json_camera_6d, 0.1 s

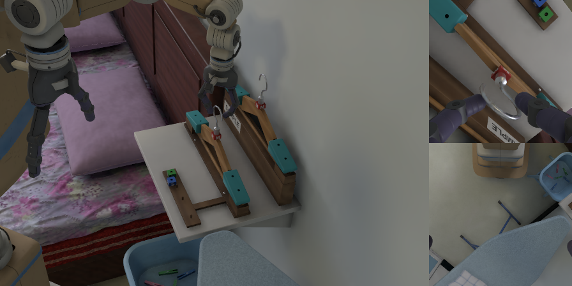R -240 -6 863, -5 76 65, 40 -59 71, 126, tips 0 -74 146, 0 74 147. L 10 -87 1479, -5 75 66, -93 -27 24, 27, tips 0 22 146, 0 -22 147. Base. Camera 1108, 4 -75 -65
{"right": {"position": [-0.240, -0.006, 0.863], "rotation": [-0.916, -0.292, 0.273, 0.397, -0.585, 0.707], "gripper": 0.126, "thumb": [0.000, -0.074, 0.146], "index": [0.000, 0.074, 0.147]}, "left": {"position": [0.010, -0.087, 1.479], "rotation": [-0.359, 0.599, -0.716, -0.932, -0.272, 0.239], "gripper": 0.027, "thumb": [0.000, 0.022, 0.146], "index": [0.000, -0.022, 0.147]}, "base": [0.000, 0.000, 0.000]}

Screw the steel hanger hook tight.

{"right": {"position": [-0.239, -0.006, 0.863], "rotation": [-0.917, -0.292, 0.274, 0.397, -0.586, 0.706], "gripper": 0.126, "thumb": [0.000, -0.074, 0.146], "index": [0.000, 0.074, 0.147]}, "left": {"position": [0.010, -0.086, 1.479], "rotation": [-0.726, 0.424, -0.542, -0.686, -0.505, 0.523], "gripper": 0.027, "thumb": [0.000, 0.022, 0.146], "index": [0.000, -0.022, 0.147]}, "base": [0.000, 0.000, 0.000]}
